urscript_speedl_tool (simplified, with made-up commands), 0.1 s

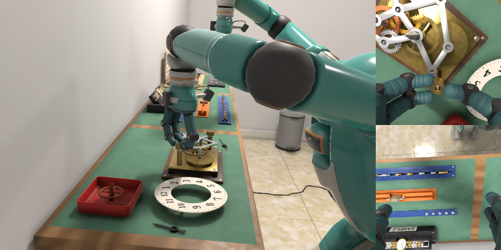R 123 143 1235, 0 100 0, -8 0 -100, 126, tips 0 -75 146, 12 74 147, -12 74 147. L -4 286 753, 0 100 1, 49 1 -87, 12, tips 0 16 129, 12 -14 130, -12 -13 130. Base. Camera 355, 1 30 96, 100 -5 0

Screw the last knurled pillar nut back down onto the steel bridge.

right: speedl(in_tool([0.000, 0.000, 0.000, 0.00, 0.00, 0.00]), a=5)
right: rq_move(0)
right: set_thumb([0.000, 0.000, 0.000])
right: set_index([0.000, 0.000, 0.000])
right: set_middle([0.000, 0.000, 0.000])
left: speedl(in_tool([0.000, 0.000, 0.000, 0.00, 0.00, -0.08]), a=5)
left: rq_move(239)
left: set_thumb([0.000, 0.000, 0.000])
left: set_index([0.000, -0.015, 0.010])
left: set_middle([0.000, 0.000, 0.000])
set_base([0.000, 0.000, 0.00])
